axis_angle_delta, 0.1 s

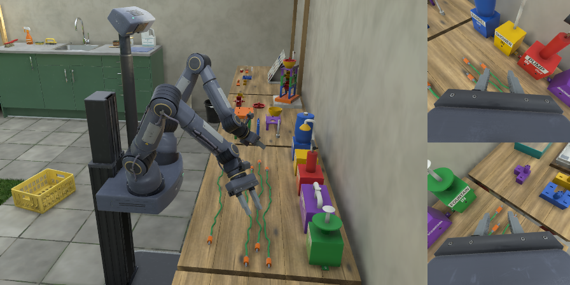R 519 -350 189, 47 -51 -72, -74 -67 -1, 40. L 536 207 197, 61 45 -65, 63 -77 6, 40. Base. Camera 516 -1505 944, -11 91 -40, 99 12 0

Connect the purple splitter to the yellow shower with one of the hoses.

right position: 1.9 -0.2 -3.4; rotation: 0.07 0.07 -0.99 10.6
left position: 1.3 2.0 -3.5; rotation: -0.07 0.14 0.99 13.7
